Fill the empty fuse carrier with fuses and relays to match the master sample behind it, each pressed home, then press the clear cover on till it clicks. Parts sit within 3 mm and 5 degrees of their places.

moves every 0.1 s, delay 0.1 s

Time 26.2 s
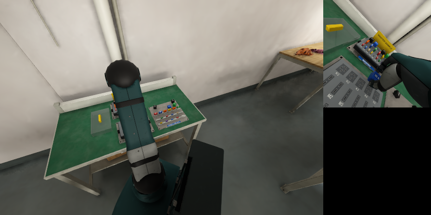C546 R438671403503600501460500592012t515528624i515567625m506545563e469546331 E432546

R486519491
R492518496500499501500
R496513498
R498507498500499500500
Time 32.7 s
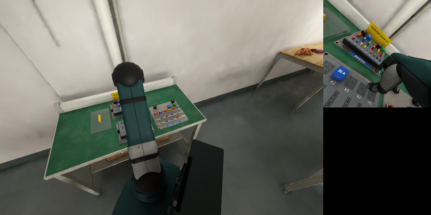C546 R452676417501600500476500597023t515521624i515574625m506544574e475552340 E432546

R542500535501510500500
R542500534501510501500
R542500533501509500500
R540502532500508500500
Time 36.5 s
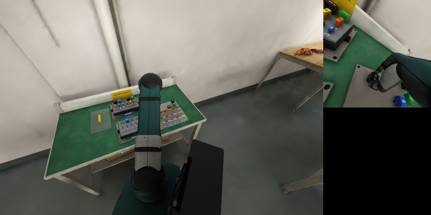C546 R485691444500600500500500600013t515526624i515565626m507544570e488572357 E432546

hold
R499500500500496497500t501508498i501492498m500500497
R498501500500488492500t501506498i500493498m500500497
R498502499501482487500t501505499i500494499m500500497
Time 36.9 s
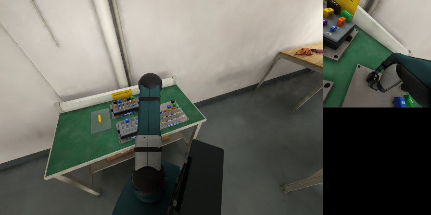C546 R484691444506600501492500600013t515526624i515564625m507544566e487572358 E432546

R497502499503478484500i501495499m500501498
R497502498505477483500t500504499i501496499m500500499
R497503497506477483500m500500501
R497503497508478482500
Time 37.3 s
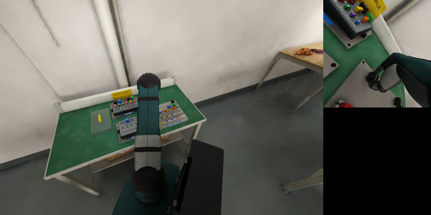C546 R484692444529595513459500591014t516526624i515565625m507544565e486571357 E432546

R498503497510480483500i500496499m500500502
R498503497510482484500
R498503497511485485500
R499503497511488487500t500503500m500500501
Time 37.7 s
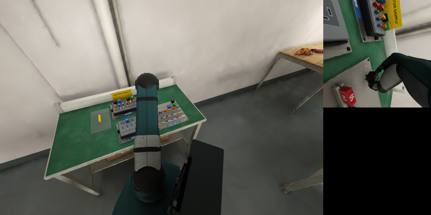C546 R484692443544582537436500576014t515526624i515565625m507544566e484572357 E432546

R499503497510490489500
R499502498507493492500t500502500i500498500
Rt500501500i500501500m500500499
Rt500498500i500502500
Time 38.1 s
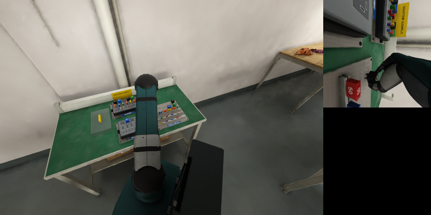C546 R484692443549572550428501569015t515525624i515566626m507544567e483573358 E432546

Rt500496500i500504500
Rt500494500i500507500m500500502
Rt500496500m499501503
Rt500498500m499500506
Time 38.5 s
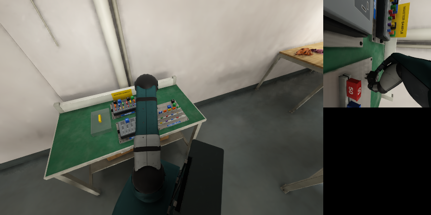C546 R484692443548572550428501569023t515520624i515572626m507544568e483573358 E432546

Rm500500505
Rm500500502
R500494500m500500502
R500485500500501502500m500500502
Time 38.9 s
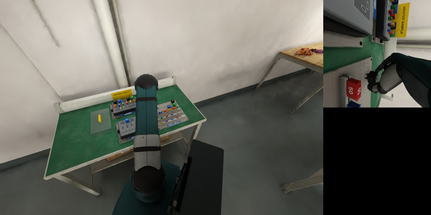C546 R484691443548572550428500569024t515520624i515574626m506544572e483573358 E432546

R501483500500506507500m500500502
R503490499499511514500m500500502
R504495500499516520500
R504497500499519523500
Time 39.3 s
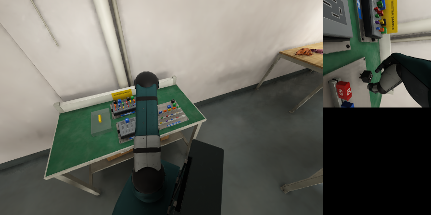C546 R484687443540581542441488580024t515520624i515574626m506544574e485569355 E432546

R505497500499520525500
R505497499499520525500
R505497499499520524500
R506497499500520525500
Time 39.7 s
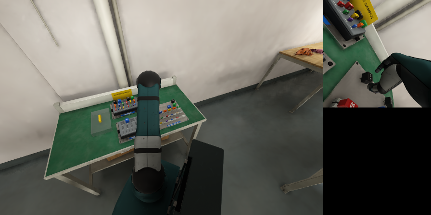C546 R486686442518593531475473593024t515520624i515574626m506544574e487568355 E432546

R506498498500520525500
R506499498500520525500
R506499497500520525500
R506499497500520524500
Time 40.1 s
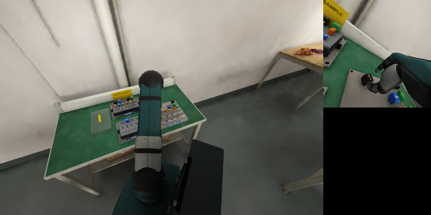C546 R487685441491595530516471594024t515520624i515574626m506544574e490567354 E432546

R506499497500520524500
R506500497501520525500
R505500497501519524500
R505500497501517522500
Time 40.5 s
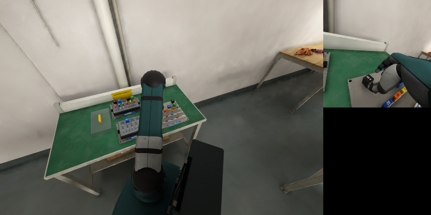C546 R488685440466586538552484584024t515520624i515574626m506544574e491567354 E432546

R504500497501515519500
R503501498500512515500
R503500498500509511500
R502500499500506507500
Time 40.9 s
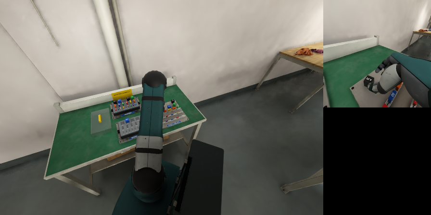C546 R489684439455576546569498572024t515520624i515574626m506544574e492568355 E432546

R501500499500503504500
hold
hold
hold
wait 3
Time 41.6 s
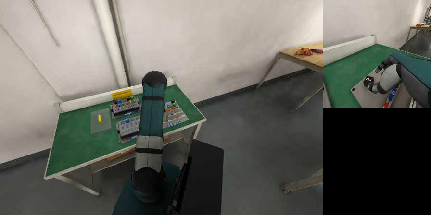C546 R489684439453575547571501570024t515520624i515574626m506544574e493568355 E432546

hold
R496504505501499500500
R492509509
R491511510501498500500
R493512508
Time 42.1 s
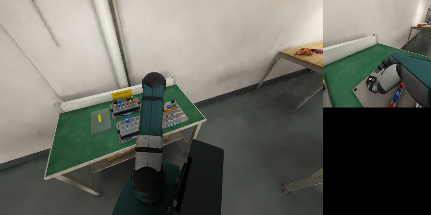C546 R487688442452574547570500571024t515520624i515574626m506544574e491571357 E432546

R496511504
R498509501
R500505500
hold
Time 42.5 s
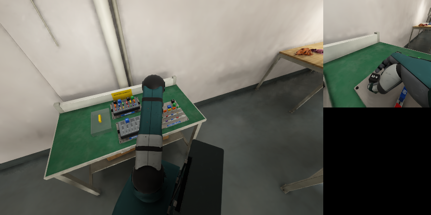C546 R486691443452574547570500572024t515520624i515574626m506544574e491575359 E432546

R500500500
Rt500505500i500494500
hold
Rt500505500i500494500
Rt500504500i500494500
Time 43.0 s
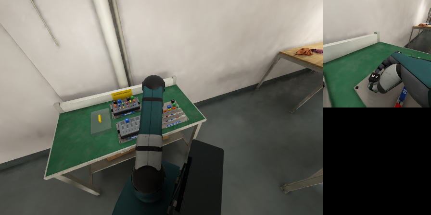C546 R486692443452574547570500572018t515524624i515569626m506544574e491575359 E432546

Rt500504500i500494500
Rt500504500i500494500
Rt500502499i500496499
Rt501506498i501493497m500500498
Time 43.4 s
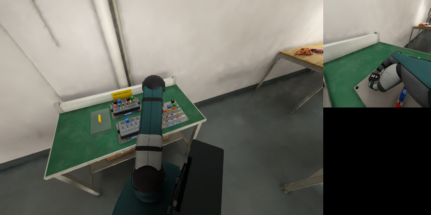C546 R486691444452574547570500572014t515526625i515565626m506544574e491575359 E432546

Rt501511497i502490496m500500497
hold
Rm500500497
Ri501491498m500500497
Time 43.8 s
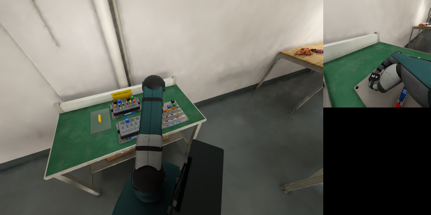C546 R486692443452574547570500572013t515526624i516564625m506544572e491575359 E432546

Rm500500497
hold
Rm500500497
R500500500499499499500t501509498i501491498m500500497
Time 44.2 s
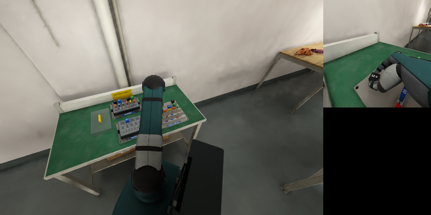C546 R486692443452574547570500572013t515526624i515565625m507544569e491575359 E432546

R499500501496496496500t501507498i501493498m500500497
R499499502492493492500t501506499i501494499m500500497
R499499502490490488500t500505499i501495499
R499499502489487486500
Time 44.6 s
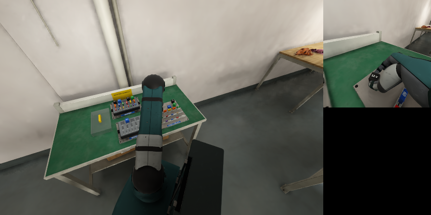C546 R485692444456582537564500577013t516526624i515565625m507544565e491573358 E432546

R498499503489484484500t500504500m500500501
R497499503490481483500i500496499
R497500503491478481500m500500502
R497500502493475480500t500504499
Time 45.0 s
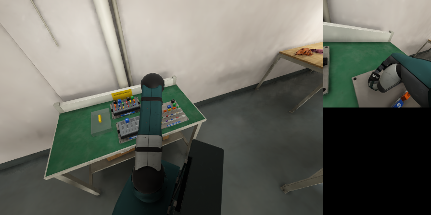C546 R485692444471595514541499591014t515526625i515565625m507544565e490572358 E432546

R497500502495473480500m500500502
R496501501496473480500
R496501500499473481500
R496501500501475482500
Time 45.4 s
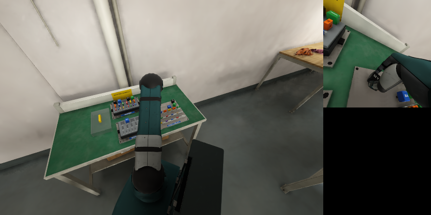C546 R485692444499600500501500600014t516526624i515565625m507544567e488572358 E432546

R497501500502478484500
R497501499502482487500
R498501499502490493500t499504499m500500501
R499500500501498499500
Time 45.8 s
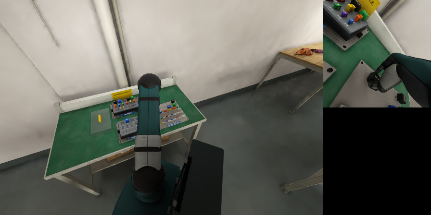C546 R484692444521598506471500596014t515526624i515565625m507544567e486572358 E432546

R501500501499507505500
R502500501497513510500
R501500500498510507500
R501500500499504503500
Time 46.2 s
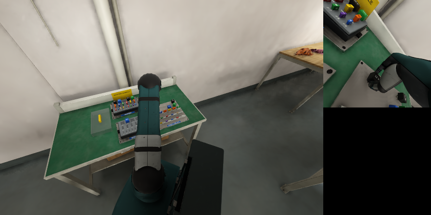C546 R485692444513599502482500598014t514526624i515565625m507544568e487572358 E432546

hold
hold
R500493500t501506499i501495499
R500484500t502510498i502491498m500500499
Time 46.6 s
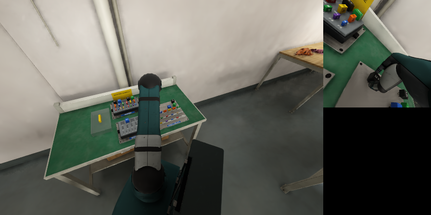C546 R485692444512599502484500599014t514526624i515565625m507544568e487572357 E432546

R500476499t502511498i502490498m500500497
R498470498i501489497
R493467493500498500500m500500497
R486467485500497500500m500501498
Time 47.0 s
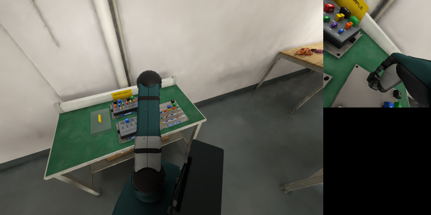C546 R484680443512599502483500599013t515526624i515565626m507544565e487563352 E432546

R476474475500496500500
R469483468500494500500
R466492464499493500500
R465498462499492500500
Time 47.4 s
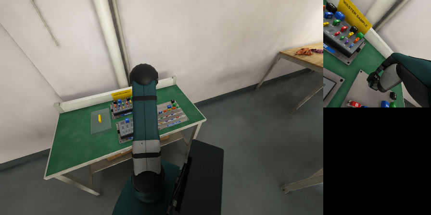C546 R473670432512599504476499597013t515526624i515564625m507545564e482553342 E432546

R464500462500492500500
R464501463499492500500
R466502466499492500500
R470504470499493500500
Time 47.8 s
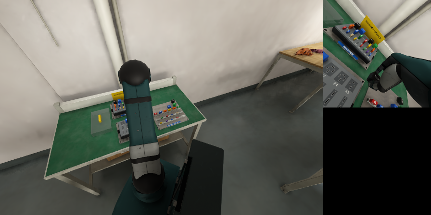C546 R458671415512599505464500593013t515526624i515564625m507545564e476547335 E432546

R479511479499495500500
R487518488500497500500
R492519494
R495514497
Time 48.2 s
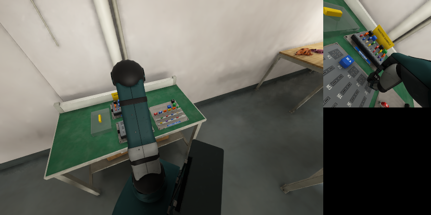C546 R451676408511599505458500591013t515526624i515564625m507545564e473549336 E432546

R498507499500500500500
hold
hold
hold
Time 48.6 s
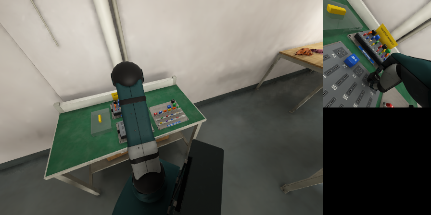C546 R450679407511599505457500590013t515526624i515564625m507545564e472550337 E432546

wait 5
R499500499501500500500
R499501499502500500500
R499502499502499501500
R498503498502499501500
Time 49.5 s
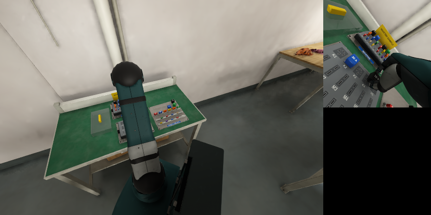C546 R450679407510599507457498590013t515526624i515564625m507545564e472551337 E432546

R499502498502499501500
R500501499502500500500t500511497m500500499
R500502500501500500500
R499503500
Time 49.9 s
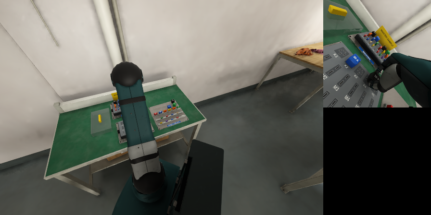C546 R449680407510599510456495590013t515526624i515564625m507545563e472551338 E432546

R499503500
R500502500
R500502500
R500502500
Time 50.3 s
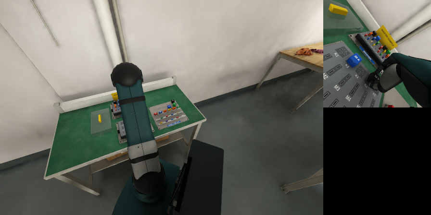C546 R449681407510599510456495590013t515526624i515564625m507545563e471552339 E432546

R500503500
hold
R500502500
hold
hold
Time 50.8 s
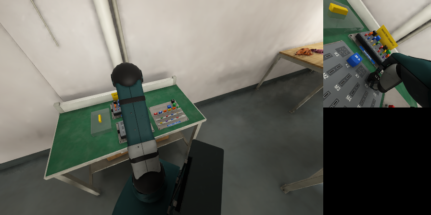C546 R449682407510599510456495590013t515526624i515564625m507545563e471552339 E432546

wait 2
R501504500t502520495i503481494m500500501
R501506500t504532488i506470487
R500507500t505537484i507465483
R500508499t504537484i507464482
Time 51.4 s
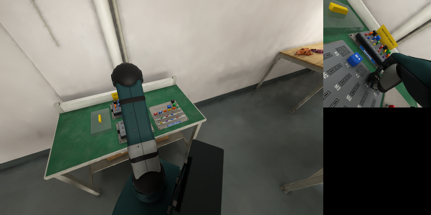C546 R449683407510599510456495590012t515527624i515564625m507545563e471553340 E432546

R500509499
R500510500m500500499
R500512500t505536484
R500513500
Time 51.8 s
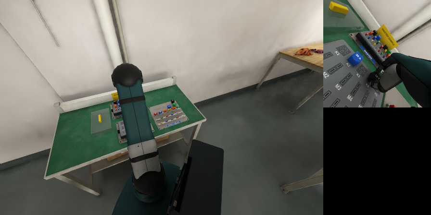C546 R449683407510599510456495590011t515528624i515564625m507545563e471554341 E432546

hold
hold
hold
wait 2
R500504500t502519494i503480493
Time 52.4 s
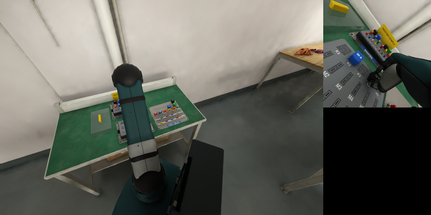C546 R449684407510599510457495590011t515528624i515564625m507545563e471554342 E432546

R500500500t500499500i500499500
R500500500t500498500i500502500
R500500499t500497500i500504500
Rt500495500i500507500m500499503
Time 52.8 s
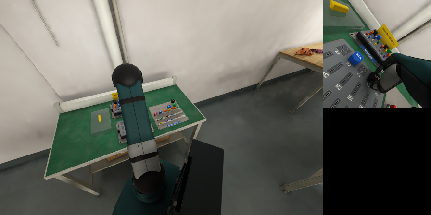C546 R449684407510599510456495590015t515525624i515567626m507545563e471553340 E432546

Rt500495500i500506499m500499507
R500498500t500497501i500504500m499499509
R500496500i500501500m499499507
R500493500m499500505
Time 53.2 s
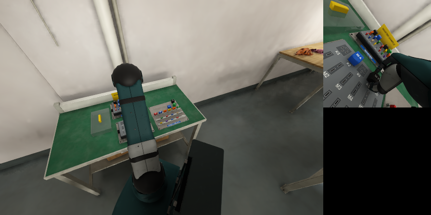C546 R449683407510599510456495590022t515521624i515573625m506543571e471553340 E432546

R500491500
R500493500
Rm500500501
hold
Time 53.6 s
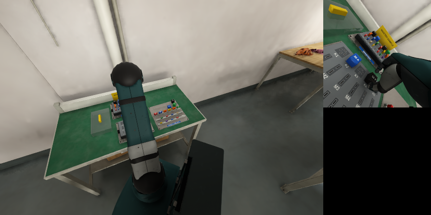C546 R449680406510599510456495590022t515521625i515573625m506543573e472551338 E432546

hold
R507492505500503501500
R517485510499507502500t501502500
R530488517498511502500t501506499i501495499
R541496523498513503500t500501500i500498500
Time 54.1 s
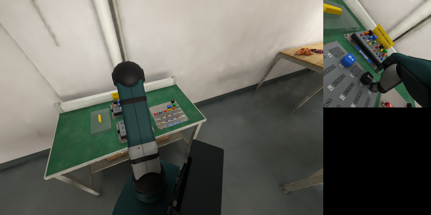C546 R454676410508599508463495593021t515522625i515572625m506543574e476549337 E432546

R546500526499515503500
R547500526499515503500
R548499525499514503500t500499500
R548500525499514503500
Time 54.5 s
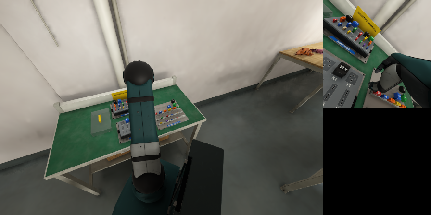C546 R473676421505600504485497599019t515523625i515571625m506543574e484552341 E432546

R548500526499513503500
R549500526500513503500
R549500525500513503500
R548500524500512503500
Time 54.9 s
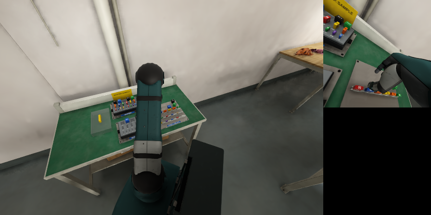C546 R494676432501600502506498600019t515523625i515571625m506543574e493557346 E432546

R548500525500512503500
R547500525500512503500
R547500525500511503500
R546501524500510502500
